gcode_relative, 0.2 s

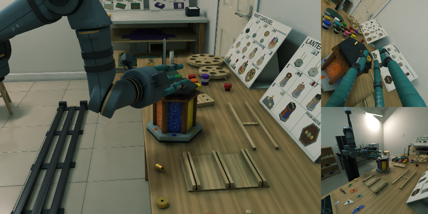R 707 118 1033, 66 74 -12, 7 9 99, 39. Base. Camera 569 -766 1360, 9 90 -43, 100 -10 0

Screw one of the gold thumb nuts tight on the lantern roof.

G91 G1 X0.0 Y-0.2 Z5.1
